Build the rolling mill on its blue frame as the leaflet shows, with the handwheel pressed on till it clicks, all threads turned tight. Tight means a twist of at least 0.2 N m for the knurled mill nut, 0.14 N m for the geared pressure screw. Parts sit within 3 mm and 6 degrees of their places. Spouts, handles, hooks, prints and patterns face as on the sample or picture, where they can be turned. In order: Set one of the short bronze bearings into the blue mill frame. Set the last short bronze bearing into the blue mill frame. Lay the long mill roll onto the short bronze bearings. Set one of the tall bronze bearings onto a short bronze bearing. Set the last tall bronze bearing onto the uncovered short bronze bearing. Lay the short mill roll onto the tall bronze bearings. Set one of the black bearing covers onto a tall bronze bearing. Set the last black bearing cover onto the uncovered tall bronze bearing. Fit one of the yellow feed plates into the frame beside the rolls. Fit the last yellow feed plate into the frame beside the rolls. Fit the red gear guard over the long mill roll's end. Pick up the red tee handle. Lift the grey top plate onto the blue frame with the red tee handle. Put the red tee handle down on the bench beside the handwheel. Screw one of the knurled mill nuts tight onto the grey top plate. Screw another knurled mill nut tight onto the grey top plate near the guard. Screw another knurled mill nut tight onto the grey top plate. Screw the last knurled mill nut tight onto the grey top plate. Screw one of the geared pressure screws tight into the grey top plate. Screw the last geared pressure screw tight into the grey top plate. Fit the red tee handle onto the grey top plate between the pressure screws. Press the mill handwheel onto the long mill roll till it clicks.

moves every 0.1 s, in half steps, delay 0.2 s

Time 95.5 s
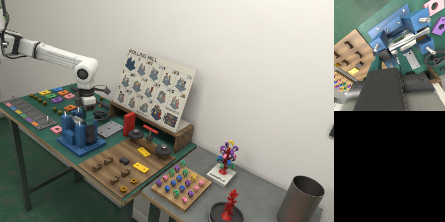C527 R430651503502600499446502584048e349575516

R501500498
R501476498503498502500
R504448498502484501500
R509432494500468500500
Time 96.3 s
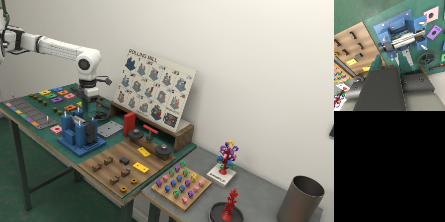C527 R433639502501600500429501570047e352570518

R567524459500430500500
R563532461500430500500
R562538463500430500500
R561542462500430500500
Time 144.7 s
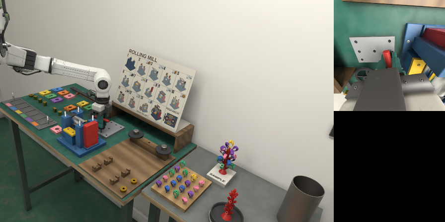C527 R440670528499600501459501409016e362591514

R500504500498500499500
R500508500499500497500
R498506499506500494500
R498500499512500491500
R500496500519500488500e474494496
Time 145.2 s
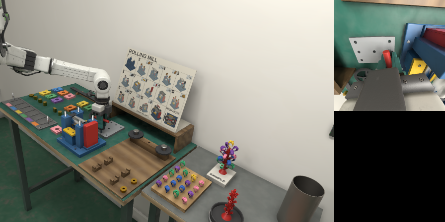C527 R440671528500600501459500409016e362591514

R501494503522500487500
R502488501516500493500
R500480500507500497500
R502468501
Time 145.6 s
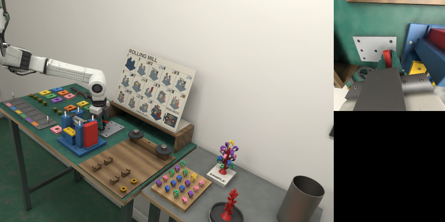C527 R440671528507599513459514410016e357591513

R501462503
R501472503
R500478500
hold
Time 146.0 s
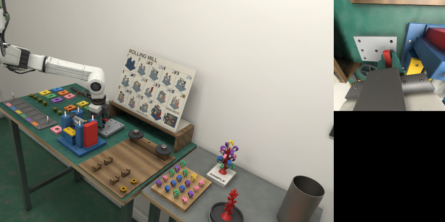C527 R440668528507599514459516410016e356589513

R502486501505500496500
hold
R500492500
R500492500505500499500
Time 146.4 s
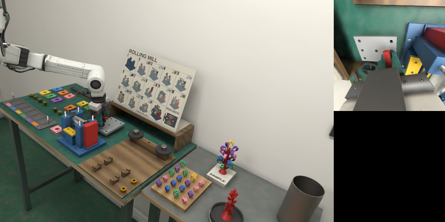C527 R440666529508599514459516410016e355588513

R500492500507500497500
hold
hold
hold
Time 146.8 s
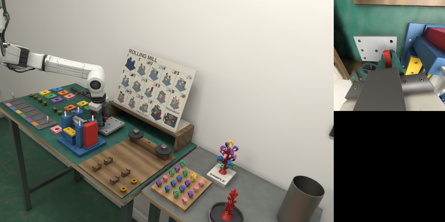C527 R440666528508599515459517410016e355588513

R500474500504496498500
R500458500504488498500
R500446500504476498500
R499444497501466498500
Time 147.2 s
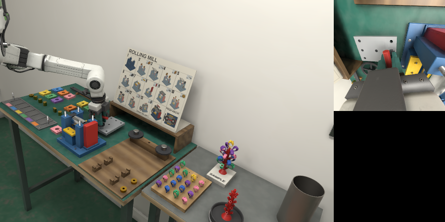C527 R440664528508598515461517409016e355587514

R499442495501460498500e506482509
R497442493501458498500e508480510
R495440492503458499500e509482508
R495440490503460499500e510484506
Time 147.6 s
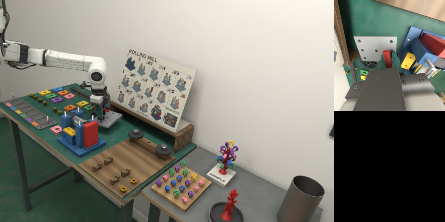C527 R440655528504599515482516403016e356585515

R497442486503460499500e512484507
R496444484504458500500e512484507
R494444480504458500500e512484507
R493446477504458500500e512480507
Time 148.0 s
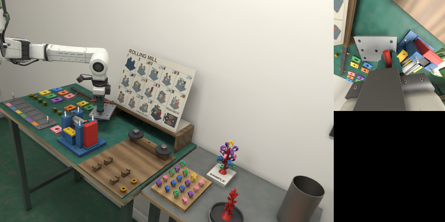C527 R439642525498599515517515403016e358582517

R492450474506458501500e513462513
R491452469508460502500e515438518
R490456463508460502500e517436518
R489460461508458502500e519442514
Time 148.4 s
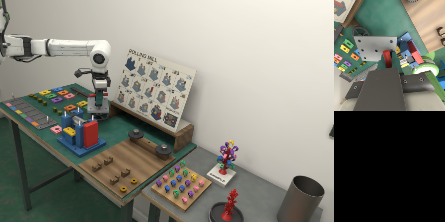C527 R438634521493599514543516411016e359578518

R489468456508458502500e522452511
R489476453510458503500e525468508
R487488452510460503500e526492504
R488500458510462503500e526494504
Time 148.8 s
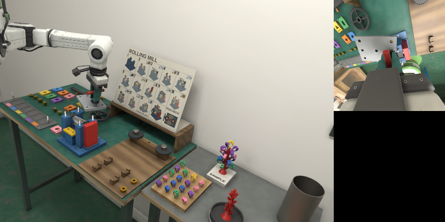C527 R436627512487598514568519429016e362567521

R492510471508472502500e524488503
R497514486507482504500e520484505
R498508496e517488503
Re512490503
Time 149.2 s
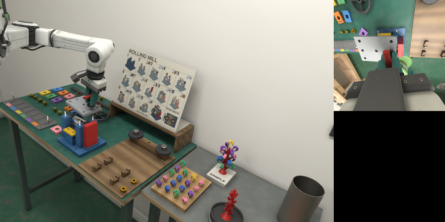C527 R433628504483597514584522450016e365566522

hold
R498490499502498504500
R498490499503498507500
R500492500503500507500
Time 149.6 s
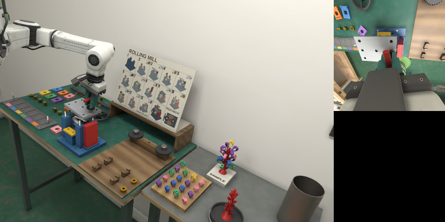C527 R433630503482597515585523453016e366566522

R500492500
hold
hold
R500490500503500507500
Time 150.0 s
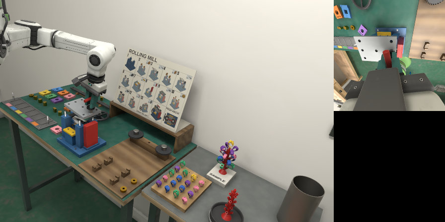C527 R433630503481597514585524454016e367566522

R498492496
R492494490
R488494486501500505500
R489494484
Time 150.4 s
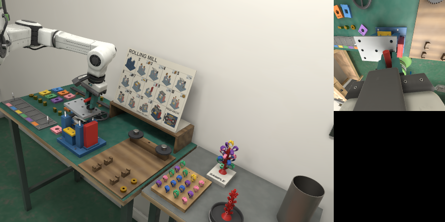C527 R433630502480597514585525454016e367566522

R492498486
R494502491
R496502495e501498503
R499500497e502498504
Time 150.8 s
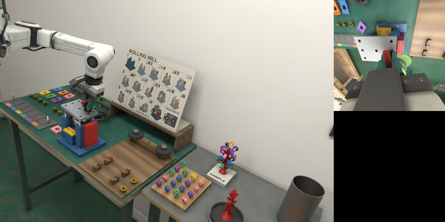C527 R431631500479597514585525453016e367567522

R498498499e505498503
R497496501e502494504
R496496502e500492504
R495496504e500492504
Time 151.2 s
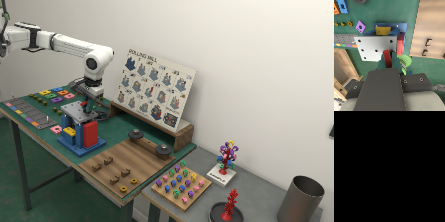C527 R431633499479597514585525453017e366568521

R496496502e500494504
R497492501e499494502
R497494501502500504500e495496504
R499494502500500500500e489496503
